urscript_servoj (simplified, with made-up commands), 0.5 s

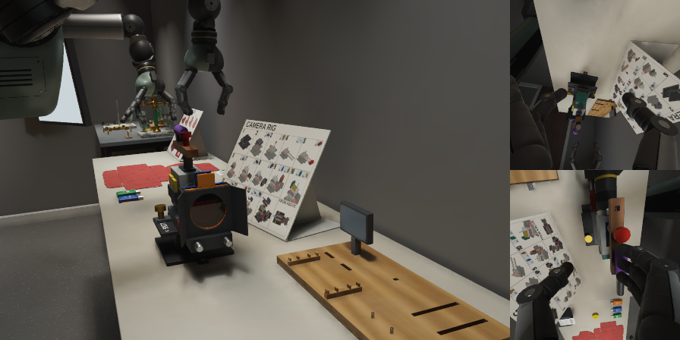R joints 121 13 -109 106 -70 30 14, 451 -14 322, -7 0 -100, -98 19 7, 63, tips 0 -41 145, 23 39 147, 0 39 147, -23 39 146. L joints 122 76 -123 105 -72 32 -58, 459 359 276, -1 -48 -88, 100 1 -1, 80, tips 0 49 145, 23 -102 129, 0 -48 146, -23 -99 133. Torso joints 879. Base. Camera -4 -1038 406, 48 85 -21, 86 -50 -5
right: servoj([2.1193, 0.2336, -1.9065, 1.8543, -1.2167, 0.5258, 0.2398])
right: rq_move(128)
right: set_thumb([0.000, -0.041, 0.145])
right: set_index([0.023, 0.039, 0.147])
right: set_middle([0.000, 0.039, 0.147])
right: set_ring([-0.023, 0.039, 0.146])
left: servoj([2.1346, 1.3293, -2.1441, 1.8366, -1.2616, 0.5517, -1.0041])
left: rq_move(94)
left: set_thumb([0.000, 0.049, 0.145])
left: set_index([0.023, -0.102, 0.129])
left: set_middle([0.000, -0.048, 0.146])
left: set_ring([-0.023, -0.099, 0.133])
set_torso([0.879])
set_base([0.000, 0.000, 0.0000])

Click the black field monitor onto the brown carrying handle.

right: servoj([2.0970, 0.4402, -2.1351, 1.7535, -1.1822, 0.4460, -0.1270])
right: rq_move(126)
right: set_thumb([0.000, -0.042, 0.145])
right: set_middle([0.000, 0.040, 0.147])
right: set_ring([-0.023, 0.039, 0.147])
left: servoj([2.1338, 1.3313, -2.1455, 1.8360, -1.2610, 0.5507, -1.0071])
left: rq_move(93)
left: set_thumb([0.000, 0.050, 0.145])
left: set_index([0.023, -0.103, 0.129])
left: set_ring([-0.023, -0.102, 0.129])
set_base([0.000, 0.000, 0.0001])
